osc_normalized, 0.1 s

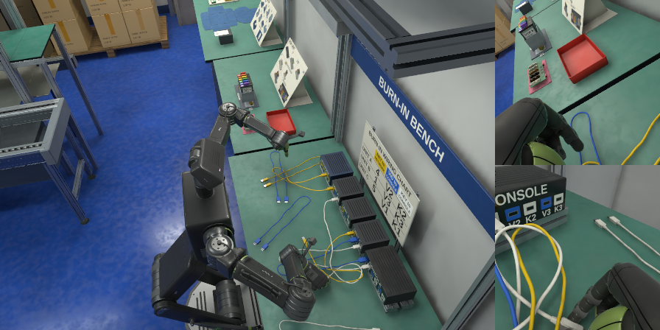R 442 -238 20, 45 20 -87, 41 -91 0, 0, tips 15 36 124, 16 54 125, 7 45 62, -10 43 56, -22 41 51. L 430 402 172, 17 1 -99, 0 -100 -1, 11, tips 15 -28 125, 15 -66 125, 6 -43 74, -10 -40 66, -21 -39 60. Base. Camera 103 -976 1498, 7 71 -70, 98 -17 -8

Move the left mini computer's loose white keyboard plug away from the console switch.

[-0.021, -0.014, 0.002, -0.025, 0.024, 0.000, 1.00, 0.000, 0.000, 0.000, 0.000, 0.000, 0.000, 0.000, 0.000, 0.000, 0.000, 0.000, 0.000, 0.000, 0.000, 0.000, 0.000, 0.000, 0.000, 0.000, 0.000, 0.000, 0.77, 0.000, 0.000, 0.000, 0.000, 0.000, 0.000, 0.000, 0.000, 0.000, 0.000, 0.000, 0.000, 0.000, 0.000, 0.000, 0.000, 0.000, 0.000]
